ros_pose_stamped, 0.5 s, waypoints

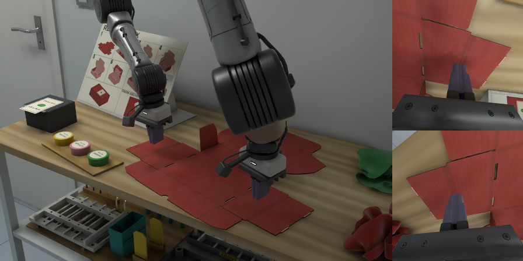R 242 -203 905, 6 6 -100, -38 93 4, 0. L 81 144 905, 9 1 -100, -47 88 -4, 0. Base. Camera -171 -1025 1472, 27 87 -42, 95 -30 0
right_pose: {position: {x: 0.2417, y: -0.2031, z: 0.9053}, orientation: {x: -0.191, y: 0.981, z: 0.025, w: 0.035}}
right_gripper: {position: 0.0000}
left_pose: {position: {x: 0.0810, y: 0.1444, z: 0.9046}, orientation: {x: -0.246, y: 0.968, z: -0.007, w: 0.045}}
left_gripper: {position: 0.0000}
base: {forward: 0.0000, left: 0.0000, turn_left: 0.000}

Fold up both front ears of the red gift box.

right_pose: {position: {x: 0.1888, y: -0.2443, z: 0.8943}, orientation: {x: -0.175, y: 0.983, z: -0.004, w: 0.063}}
left_pose: {position: {x: 0.0143, y: 0.1296, z: 0.8944}, orientation: {x: -0.260, y: 0.963, z: 0.034, w: 0.056}}
base: {forward: -0.0001, left: 0.0000, turn_left: 0.000}
